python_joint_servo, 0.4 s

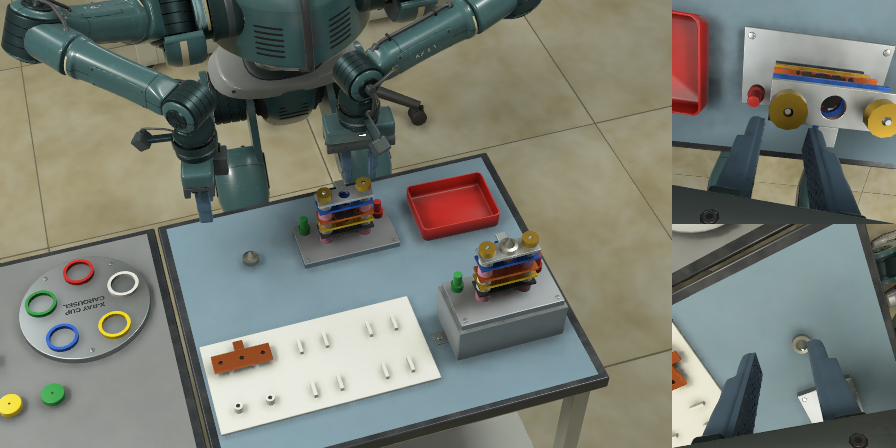R joints 134 48 -125 104 -63 84 -33, 439 -245 161, 1 0 -100, -98 19 -1, 36. L joints 117 17 -104 97 115 -81 70, 414 17 133, 0 0 -100, -10 -100 0, 30. Torso joints 270. Base. Camera 1688 -331 1454, -66 16 -74, 27 96 -3
right.servo_j([2.338, 0.832, -2.179, 1.812, -1.100, 1.463, -0.577])
right.gripper.move(0.036)
left.servo_j([2.039, 0.297, -1.822, 1.701, 2.007, -1.420, 1.218])
left.gripper.move(0.030)
torso.move(0.270)
base.move(0.000, 0.000, 0.000)

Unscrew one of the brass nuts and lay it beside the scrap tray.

right.servo_j([2.339, 0.830, -2.178, 1.812, -1.099, 1.464, -0.575])
left.servo_j([2.014, 0.267, -1.845, 1.549, 2.009, -1.443, 1.101])
